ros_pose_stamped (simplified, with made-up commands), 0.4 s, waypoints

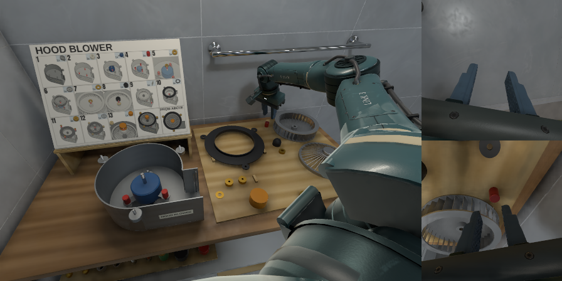R 468 -684 882, 1 -33 -94, 100 2 1, 29. L -144 375 396, -42 -10 -90, -75 59 29, 41. Base. Head -40 40. Camera 94 -54 1311, 59 -49 -64, -64 -77 0
right_pose: {position: {x: 0.4680, y: -0.6837, z: 0.8822}, orientation: {x: 0.690, y: 0.704, z: -0.116, w: 0.124}}
right_gripper: {position: 0.0294}
left_pose: {position: {x: -0.1442, y: 0.3753, z: 0.3956}, orientation: {x: 0.447, y: -0.867, z: -0.056, w: 0.215}}
left_gripper: {position: 0.0410}
base: {forward: 0.0000, left: 0.0000, turn_left: 0.000}
head: {pan: -0.690, tilt: 0.697}

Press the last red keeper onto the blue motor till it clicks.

right_pose: {position: {x: 0.4751, y: -0.6924, z: 0.8309}, orientation: {x: 0.690, y: 0.704, z: -0.117, w: 0.124}}
left_pose: {position: {x: -0.1442, y: 0.3752, z: 0.3957}, orientation: {x: 0.447, y: -0.867, z: -0.056, w: 0.215}}
base: {forward: -0.0002, left: 0.0001, turn_left: 0.000}
